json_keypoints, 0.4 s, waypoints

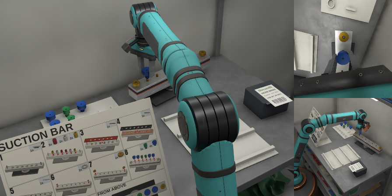R 775 -339 131, 0 0 -100, 98 21 0, 36. Base. Camera -123 393 849, 63 -51 -59, -65 -76 -4
{"arm": {"points": [775.1, -339.4, 251.3, 747.2, -345.1, 131.4, 802.0, -333.3, 131.2]}, "base": [0.0, 0.0, 0.000]}

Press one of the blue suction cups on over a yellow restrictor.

{"arm": {"points": [775.1, -339.4, 247.3, 752.1, -344.0, 127.4, 797.1, -334.3, 127.2]}, "base": [0.1, 0.4, 0.000]}
